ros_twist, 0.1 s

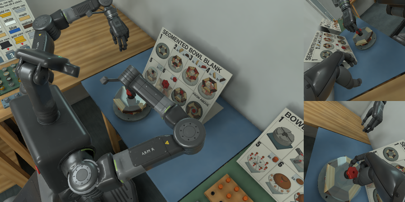R 384 84 122, 0 0 -100, 53 85 0, 12, tips -2 27 124, 32 65 125, 7 44 69, -10 41 63, -21 40 56. L 487 344 164, 0 1 -100, 1 100 1, 48, tips 15 -15 125, 23 -78 126, 6 -79 126, -10 -40 66, -21 -39 60. Base. Camera 59 -530 931, 36 50 -79, 80 -59 -1

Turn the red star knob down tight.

right_twist: {linear: {x: 0.000, y: 0.000, z: 0.000}, angular: {x: 0.00, y: 0.00, z: 0.00}}
right_gripper: {position: 0.000}
right_thumb: {thumb_x: 0.021, thumb_y: -0.004, thumb_z: -0.009}
right_index: {index_x: -0.019, index_y: 0.006, index_z: -0.004}
right_middle: {middle_x: 0.000, middle_y: 0.000, middle_z: 0.000}
right_ring: {ring_x: 0.000, ring_y: 0.000, ring_z: 0.000}
right_little: {little_x: 0.000, little_y: 0.000, little_z: 0.000}
left_twist: {linear: {x: 0.000, y: 0.000, z: 0.000}, angular: {x: 0.00, y: 0.00, z: 0.00}}
left_gripper: {position: 0.048}
left_thumb: {thumb_x: 0.000, thumb_y: 0.000, thumb_z: 0.000}
left_index: {index_x: 0.000, index_y: 0.000, index_z: 0.000}
left_middle: {middle_x: 0.000, middle_y: 0.000, middle_z: 0.000}
left_ring: {ring_x: 0.000, ring_y: 0.000, ring_z: 0.000}
left_little: {little_x: 0.000, little_y: 0.000, little_z: 0.000}
cmd_vel: {linear: {x: 0.000, y: 0.000}, angular: {z: 0.00}}
